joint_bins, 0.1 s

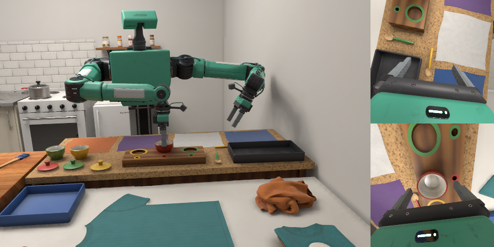R joints 83 8 -91 87 -97 88 -5, 557 78 84, 1 -1 -100, 100 -9 1, 110. L joints 53 79 -56 105 112 -80 105, 492 407 130, -4 -50 -86, -100 10 -1, 110. Torso joints 661. Base. Camera 1919 -21 503, -96 14 -25, 15 99 -3

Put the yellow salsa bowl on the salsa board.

132 133 131 134 132 131 129 255 128 128 128 128 128 128 128 255 128 128 128 128
